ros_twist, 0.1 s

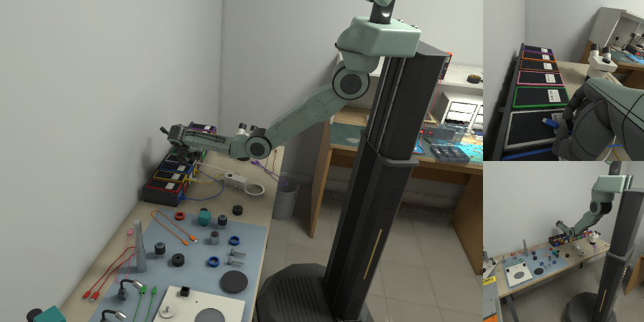R 639 -362 846, 23 -25 -94, -74 -68 0, 6, tips 22 39 129, 24 74 131, 8 53 90, -13 49 80. Base. Camera 572 1127 1745, -11 -85 -52, -99 9 6

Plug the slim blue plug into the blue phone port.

twist: {linear: {x: 0.000, y: -0.002, z: -0.045}, angular: {x: 0.00, y: 0.00, z: 0.00}}
gripper: {position: 0.006}
thumb: {thumb_x: 0.000, thumb_y: 0.000, thumb_z: 0.000}
index: {index_x: 0.000, index_y: 0.000, index_z: 0.000}
middle: {middle_x: 0.000, middle_y: 0.000, middle_z: 0.000}
ring: {ring_x: 0.000, ring_y: 0.000, ring_z: 0.000}
cmd_vel: {linear: {x: 0.000, y: 0.000}, angular: {z: 0.00}}
